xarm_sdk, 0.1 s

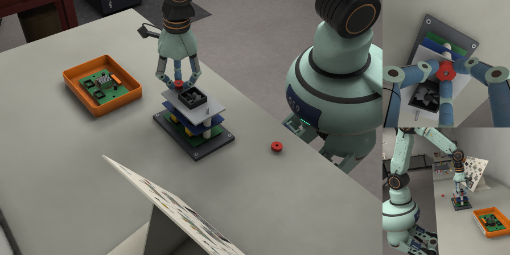R 406 -73 119, 1 0 -100, -100 -10 -1, 22, tips 0 -19 147, 16 9 146, -17 9 147. Base. Camera 751 629 732, -34 -63 -70, -88 48 0
arm.set_servo_cartesian([405.8, -73.0, 118.8, -179.7, 0.0, -84.3])
arm.set_gripper_position(132)
arm.move_thumb(0.0, -19.2, 146.6)
arm.move_index(15.9, 9.2, 146.3)
arm.move_middle(-17.0, 9.5, 146.5)
base.move(0.0, 0.0, 0.0)

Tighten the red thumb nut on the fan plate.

arm.set_servo_cartesian([405.8, -73.0, 121.2, -179.7, -0.1, -84.1])
arm.set_gripper_position(43)
arm.move_thumb(0.0, -13.6, 144.5)
arm.move_index(9.9, 6.7, 143.8)
arm.move_middle(-11.6, 5.5, 144.1)
